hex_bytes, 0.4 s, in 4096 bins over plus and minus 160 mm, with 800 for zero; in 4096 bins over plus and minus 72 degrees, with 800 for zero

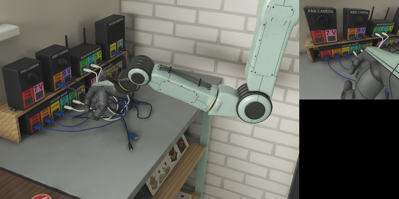R -186 610 1052, -45 86 -22, -42 1 91, 10, tips 22 36 129, 24 77 131, 8 53 90, -13 48 80. Base. Camera 707, 1 46 89, 100 -2 0

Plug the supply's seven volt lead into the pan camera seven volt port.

69A74A74691E80761AEA3800800800800800800800800800800800800800800800
